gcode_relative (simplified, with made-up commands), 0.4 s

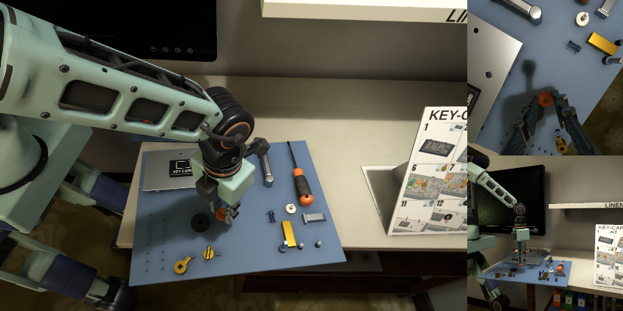R 458 20 66, 1 0 -100, 87 -50 1, 28. Base. Camera 506 -229 613, -7 59 -81, 99 16 3

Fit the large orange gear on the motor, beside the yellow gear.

G91 G1 X-51.5 Y94.5 Z7.2 A0.1 B-0.2 C5.7 S23.4
